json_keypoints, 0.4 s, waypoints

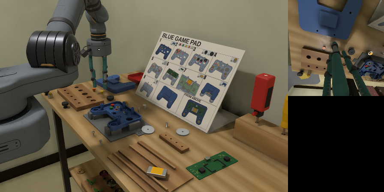R 512 371 50, 0 0 -100, 87 -49 0, 44. Base. Camera 13 -639 486, 54 74 -41, 81 -59 0
{"arm": {"points": [512.4, 370.9, 169.8, 484.5, 386.8, 49.9, 540.2, 355.8, 49.7]}, "base": [0.0, 0.0, 0.000]}

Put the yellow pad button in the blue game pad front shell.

{"arm": {"points": [512.4, 371.8, 145.1, 493.1, 382.8, 25.1, 531.1, 361.2, 25.0]}}
